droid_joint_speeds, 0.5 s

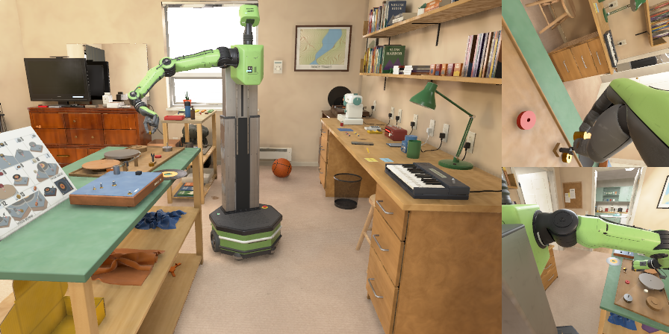R joints -48 81 49 64 10, 290 -648 152, 54 -21 -82, 38 93 1, 3, tips 16 33 124, 16 58 125, 7 44 64, -10 42 57. Torso joints 800. Base. Camera 2218 -805 475, -90 34 -27, 36 93 0

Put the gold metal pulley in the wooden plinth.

[0.00, 0.00, 0.00, 0.00, 0.00, 1.00, 0.000, 0.000, 0.000, 0.000, 0.000, 0.000, 0.000, 0.000, 0.000, 0.000, 0.000, 0.000, 0.000, 0.304, -0.013, -0.170]
